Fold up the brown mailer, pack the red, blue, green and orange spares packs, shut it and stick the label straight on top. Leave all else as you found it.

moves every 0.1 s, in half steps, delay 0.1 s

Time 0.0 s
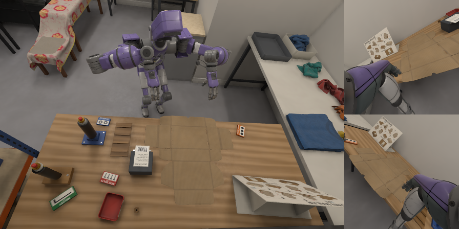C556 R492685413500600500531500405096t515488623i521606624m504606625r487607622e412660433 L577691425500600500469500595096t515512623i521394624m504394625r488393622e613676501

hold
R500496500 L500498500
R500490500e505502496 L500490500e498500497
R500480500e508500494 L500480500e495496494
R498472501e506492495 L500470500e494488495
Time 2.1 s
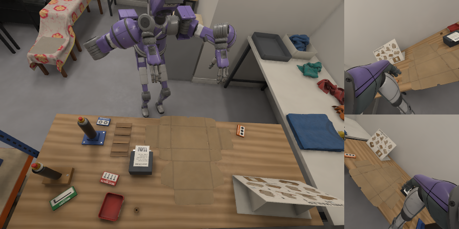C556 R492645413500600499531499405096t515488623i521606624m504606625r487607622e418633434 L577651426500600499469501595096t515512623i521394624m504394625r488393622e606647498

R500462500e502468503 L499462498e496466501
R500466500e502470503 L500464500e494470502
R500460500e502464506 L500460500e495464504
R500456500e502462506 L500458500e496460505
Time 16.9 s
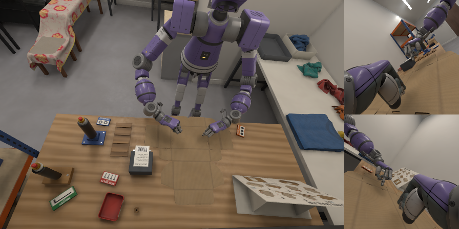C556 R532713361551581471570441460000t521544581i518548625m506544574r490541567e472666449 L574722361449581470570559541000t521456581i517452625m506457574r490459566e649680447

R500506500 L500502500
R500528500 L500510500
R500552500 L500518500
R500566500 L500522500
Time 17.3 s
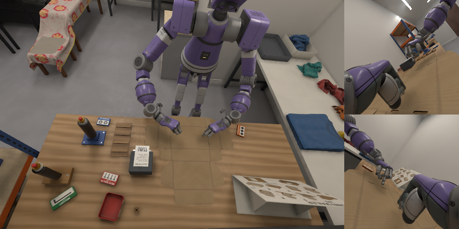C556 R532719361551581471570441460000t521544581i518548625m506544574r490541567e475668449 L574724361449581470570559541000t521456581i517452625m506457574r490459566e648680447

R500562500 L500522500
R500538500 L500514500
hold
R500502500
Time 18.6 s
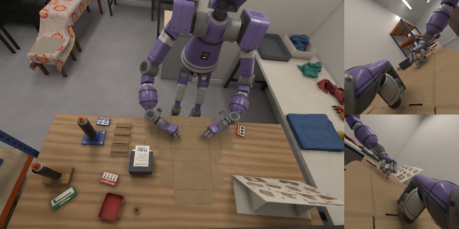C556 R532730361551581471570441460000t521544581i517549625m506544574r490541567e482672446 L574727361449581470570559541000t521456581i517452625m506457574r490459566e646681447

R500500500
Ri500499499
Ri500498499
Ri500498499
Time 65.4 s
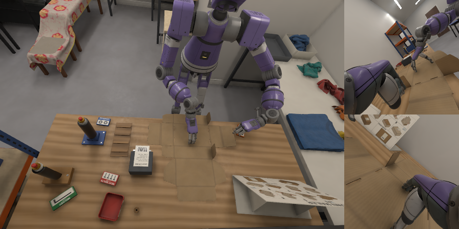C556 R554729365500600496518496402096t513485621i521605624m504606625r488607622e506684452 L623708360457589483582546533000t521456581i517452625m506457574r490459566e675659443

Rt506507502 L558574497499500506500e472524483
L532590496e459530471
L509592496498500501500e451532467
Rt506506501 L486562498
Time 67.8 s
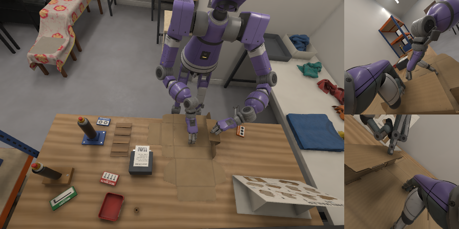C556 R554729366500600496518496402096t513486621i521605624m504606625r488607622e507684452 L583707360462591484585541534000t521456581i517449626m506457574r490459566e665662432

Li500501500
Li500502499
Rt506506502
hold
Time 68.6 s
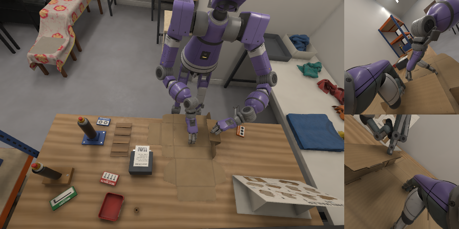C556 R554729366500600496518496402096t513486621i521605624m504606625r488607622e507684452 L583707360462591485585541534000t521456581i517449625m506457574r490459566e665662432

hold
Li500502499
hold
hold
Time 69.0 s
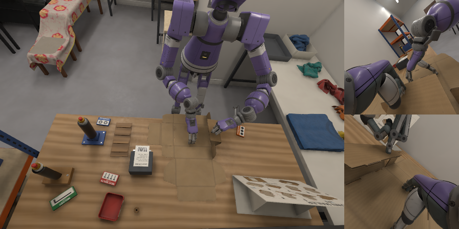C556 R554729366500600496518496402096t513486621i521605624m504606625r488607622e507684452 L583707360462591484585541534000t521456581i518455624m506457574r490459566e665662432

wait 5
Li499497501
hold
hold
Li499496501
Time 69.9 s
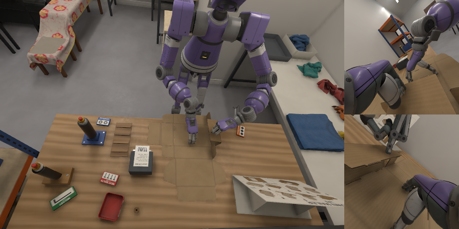C556 R554729366500600496518496402096t513486621i521605624m504606625r488607622e507684452 L583707360462591485585541534000t521456581i517454624m506457574r490459566e665662432

hold
hold
Li499495501
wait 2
Li499495502
Li499494502
hold
Rt506506501
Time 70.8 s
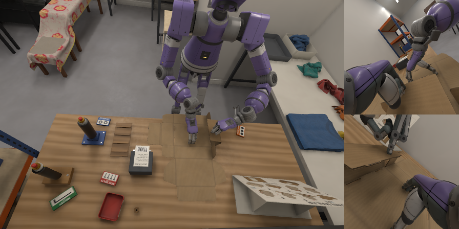C556 R554729366500600496518496402096t513486621i521605624m504606625r488607622e507684452 L583707360462591484585541534000t521456581i517449625m506457574r490459566e665662432

hold
Li500499500
Rm501492503 Li500501500
Rt506506502 Li500499500
Li500502499
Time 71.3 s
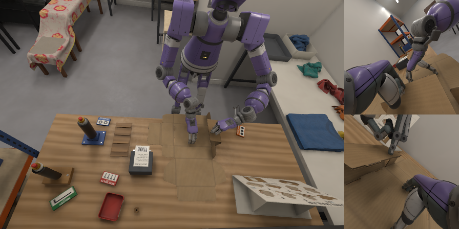C556 R554729366500600496518496402096t513486621i521605624m504607625r488607622e506684453 L583707360462591484585541534000t521456581i517449626m506457574r490459566e665662432

hold
Rt506507502 Li500503499
hold
Li500502500
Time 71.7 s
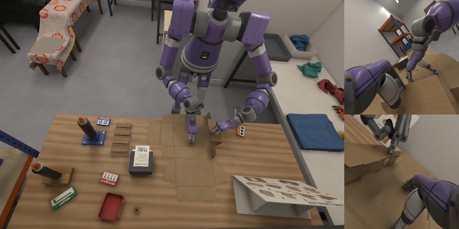C556 R554729366500600496518496402096t513486621i521605624m504606626r488607622e507684453 L583707360462591484585541534000t521456581i517451625m506457574r490459566e665662432

Li499497501
Rm501493502 L505494496502500499500i500499500
L522460496504500492500i500502499
R499536508 L538426494507500482500i500499500
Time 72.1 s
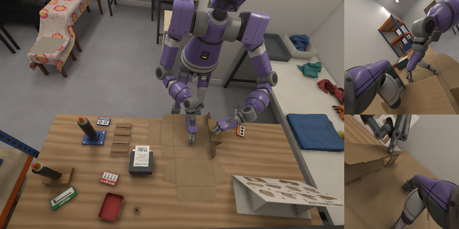C556 R554729366500600496518496402096t513486621i521605624m504606626r488607622e506684453 L584706360463592485585540534000t521456581i517451625m506457574r490459566e666662432

R496530505 L530410497510498477500
R492524503507498500500t506506501 L510414500512492479500
R490518500 L484444505511480484500i500501500
R489510498507498500500m500493502 L466470508510470490500i500501500
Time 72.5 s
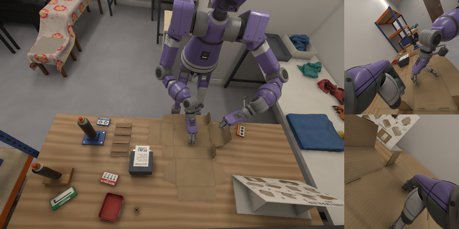C556 R554729365501600497519497402096t517488622i521605624m505606626r488607622e505684452 L588687361479597490587523543000t521456581i517450625m506457574r490459566e672649426

R489504498507498502500 L457492512510466493500i500502500
R488490497507498502500t499500501 L452498513508464494500i500502499
R486452498t497497501m497496501 L452506513506464495500i500501500
R486418501502496499500m498501500 L454512512506462495500e455534483
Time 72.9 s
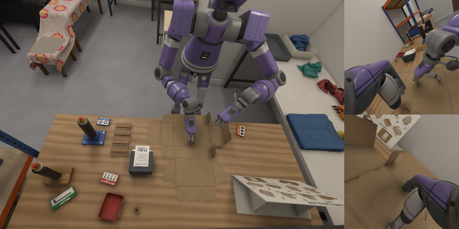C556 R552727365499600499521499402096t518491623i521605624m505600627r488607622e504684451 L581686363486599491577517562000t521456581i517452624m506457574r490459566e668652423

R470424507495486494500t498498500m499505498 L456520508508462494500i500501500
R454452512491476492500m500506498 L461526504508462494500i500501500
R439472515489470488500 L462534503508464494500
R434482515488468487500 L466540501507464492500
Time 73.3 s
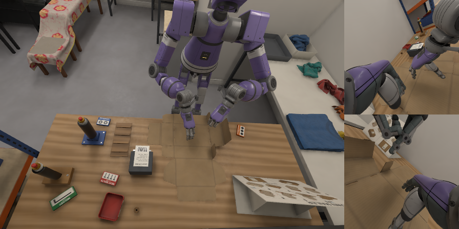C556 R543712366505600494535492407096t516488623i521605624m504606625r488607622e490679453 L571691365492600494555509583000t521456581i517453624m506457574r490459566e655662420

R429486515488466487500 L469544498507462492500
R430488517486466488500 L469546498508462494500
R434490519486468488500 L472546499506464495500
R435496523488468487500 L474554499505468494500
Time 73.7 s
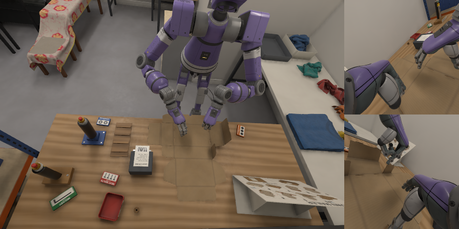C556 R531709369515598487554480418096t516488623i521605624m504606625r488607622e475672458 L565698364497600498534503594000t521456581i517453624m506457574r490459566e644668419

R440504530488468487500 L483576500504478495500
R443512535488468487500 L490586500
R447520539488468487500 L496558501500498500500
R448524544486466488500 L500522500
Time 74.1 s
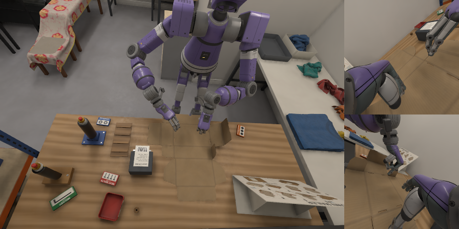C556 R517711376529594482570466437096t516488623i521605624m504606625r488607622e460660466 L562714364500600500521500598000t521456581i517453624m506457574r490459566e635674423

R452524546485466486500 L501504502500500500500
R452524546485466486500
R451524544486466488500
R455522541487470490500
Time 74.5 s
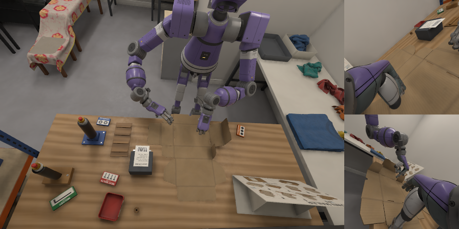C556 R508715385541589480578455457096t516488623i521605624m504606625r488607622e461662471 L562714365500600500521500598000t521456581i517453624m506457574r490459566e635674423

R474514525492482493500
hold
hold
hold
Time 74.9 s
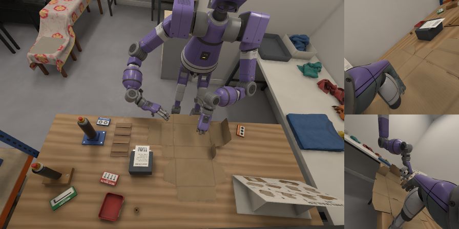C556 R504717389546586481580450468096t516488623i521605624m504606625r488607622e463663471 L562714365500600500521500598000t521456581i517453624m506457574r490459566e635674423

hold
hold
L498500501
L500498503
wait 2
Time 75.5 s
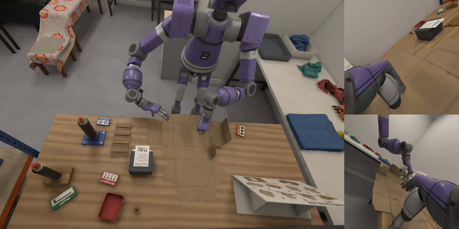C556 R504717389546587481580450468096t516488623i521605624m504606625r488607622e463663471 L562714365500600500521500598000t521456581i517453624m506457574r490459566e635674423

hold
Lt500500502i499495501m500500501
Lt499503520i499485504m500499513r500502506
Lt496521539i499461504m498484537r500498528
Lt494545539i501451501m498453547r498469551
Lt496548522i504459496m498442534r497440547
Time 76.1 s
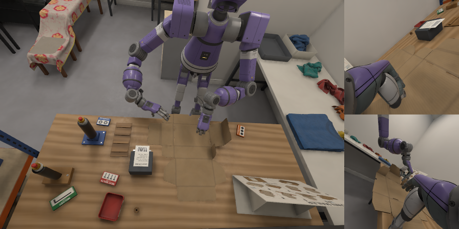C556 R504717389546587481580450468096t516488623i521605624m504606625r488607622e463663471 L562714365500600500521500598012t519466611i516428629m505450602r490461586e635674423

Lt498535505i505476496m500455513r497444525
Lt499517498i503488497r501467504
Lm500492499r501485498
Lt500503499r501491498
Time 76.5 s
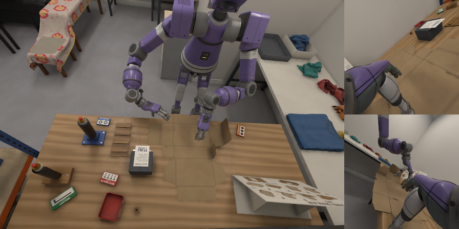C556 R504717389546587481580450468096t516488623i521605624m504606625r488607622e463663471 L562714365500600500521500598096t515510624i521396625m504396626r487400623e635674423

Ri500497501
Rt506504501i500501500m500501500 Li500499500
Rt536527501i501514494m500509499r499503498
Rt557557487i503526486m500526493r498511496
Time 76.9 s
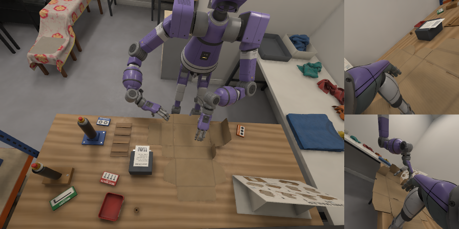C556 R504717389546587481580450468096t520491624i521606624m504607625r488607622e463663471 L562714365500600500521500598096t515512623i521395624m504393625r488393622e635674423

Rt550581467i505530479m501533487r496528485
Rt510586453i504525479m501529484r496531480
Rt482562463m501518488
Rt481530482i501503496m500510491
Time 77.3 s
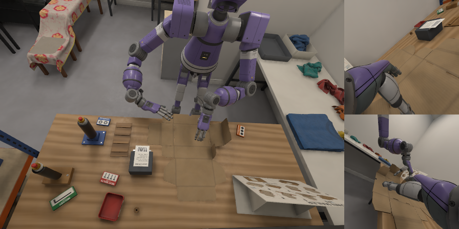C556 R504717389546587481580450468044t574583587i526641601m504644611r484638605e463663471 L562714365500600500521500598096t515512623i521396625m504393625r488393622e635674423

Ri499495505m500502498r499502498
Rt497493506i493472522m499475514r500489509
Rt492478512i490441528m499423514r502447521
Rt482464511i493421519m501404482r506409497
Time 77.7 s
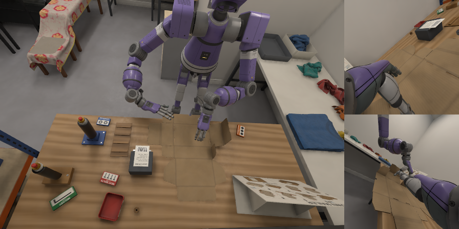C556 R504717389546587481580450468017t558597581i522626614m504633617r483634607e463663471 L562714365500600500521500598096t515512623i521396625m504393625r488393622e635674423

Rt470457499i498439505m503428454r507416457
Rt472465495i500467497m502470460r504455450
Rt481478493i500489498
Rt493492497i500496499m500498493r500499492
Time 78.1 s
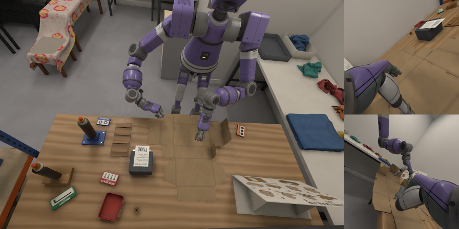C556 R504717389546587481580450468000t527551584i516554626m506544580r490540573e463663471 L562714365500600500521500598096t515512623i521396625m504393625r488393622e635674423

Rt496497498m500500496r500500495
Rt498498498i501496499m500500497
hold
hold
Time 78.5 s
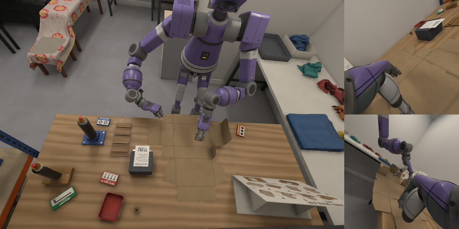C556 R504717389546587481580450468000t521545581i517550625m506543575r490540567e463663471 L562714365500600500521500598096t515512623i521396625m504393625r488393622e635674423

hold
hold
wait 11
R501546502 L498526501e500500503
R501586502 L498554501e497506510
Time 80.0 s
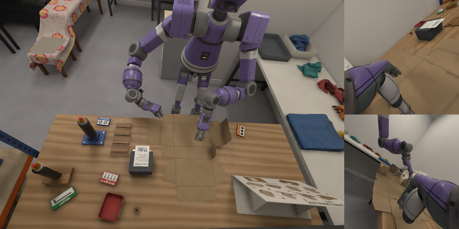C556 R503720389546587481580450468000t521544580i518548625m506543575r490540566e464665470 L562716365500600500521500598096t515512623i521396625m504393625r488393622e635674423

R503568500 L500566500e495510514
L500562500
L501550504497500500500
R500502500 L502540509494500499500
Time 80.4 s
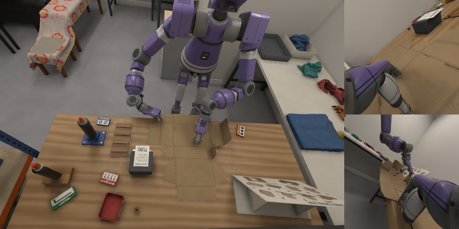C556 R504729389546587481580450468000t521544580i518548625m506543575r490540566e468668468 L562729365500600500521500598096t515512623i521396625m504393625r488393622e634676426

R500510500 L500530510493500500500
R503518500 L501536512496500501500m501500501
R506516498 L504538512
R509510498
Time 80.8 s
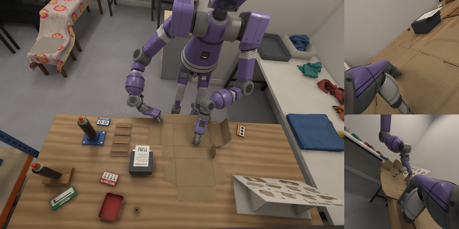C556 R504731389547586481580450468000t521544580i518547624m506543575r490540566e470669467 L561730365499600496521504598096t513514622i521396625m503394625r488393622e633677428

R517510500 L507538512t504497501
R524508499
R520500500i499502501 Lt505497501
R517490502502498499500
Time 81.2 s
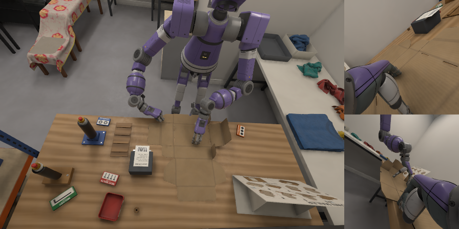C556 R506730389546587481580450467000t521544580i518543623m506543575r490540566e470669468 L561730365500600497521503598096t512514622i521396625m503393624r488393622e633677427

R517474502 Lt506496502m502502502
R519458498i499506502 Lt508495502
R524456499 Lm502502502
R522466499i498508503 Lt509494502m502502502
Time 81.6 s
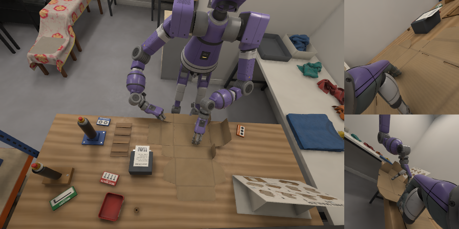C556 R509724389546587481580450468000t521543581i518541622m506543575r490540566e467667470 L561730365500600496521504598096t512515622i521396625m503393625r488393622e633677428

R494504499i498509503 L506538511m502502502
R464546499i498510504e510508480 Lt510493503
R468552497i498510503
R488534497 Lt510493502
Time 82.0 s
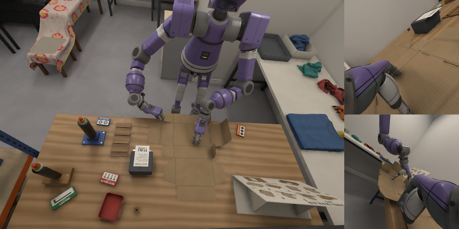C556 R505729390547586481580449468000t521544580i517550625m506543575r490540566e468668468 L562730365500600496521504598096t513514622i521396625m504393625r488393622e634677428

R508514497i500499500 Lt510492502
R518500497i501496499
R520486497i500498500 Lt511491502m501503501
R524472499i500499500
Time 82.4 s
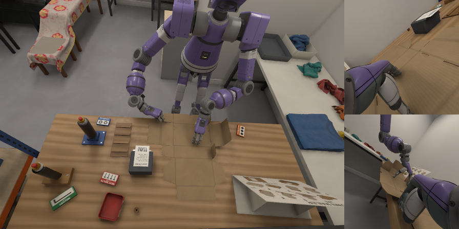C556 R507729389547586481580450468000t521544580i518545623m506543575r490540566e469669468 L562729365500600496522504598096t513514622i521396625m504393625r488393622e634677428

R537462500i499503501 Lt511492502
R553458501501500502500 Lt511494502
R567462500502500506500i499506502 Lt511495501
R580472500504498509500 Lm501504502
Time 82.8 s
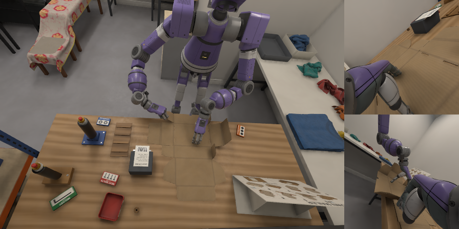C556 R515719389545587481581451467000t521544580i519539621m506543575r490540566e466666471 L562730366500600496522504598096t514514622i521396625m504392625r488393622e634677427

R586492501508498514500 Lt512495501m501504502
R580496493508500517500i499505502e496494475 Lt513495501m501505502
R568512494507502520500i499505502 Lt513495501
R562530496507500520500i499504501
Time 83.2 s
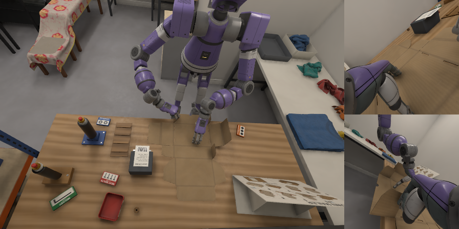C556 R532720390533593487587464465000t521544580i517548624m506543575r490540566e466666466 L562729366500600496522504597096t514514622i521396625m505392625r488393622e634677428

R550542497508500517500i499505501 Lm500506501
R538544497505500514500i499503501 Lt512495501
R519530496503500508500i499508502
Ri500501500 L503538510497496500500t511495501m500506502
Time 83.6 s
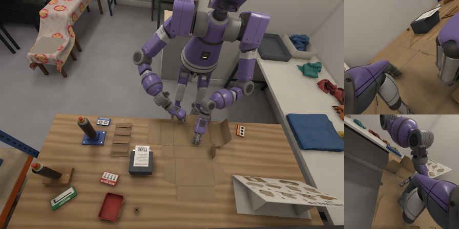C556 R540727389524596490590474464000t521544580i517549625m506543575r490540566e471669462 L562730365500600496522504597096t514514622i521396625m505392625r488393622e634677427

hold
R499506498 Lt510495501m500507502
Ri499504501 Lt508495501m499507502
hold
Lt506494501
Lt505494501m500508502
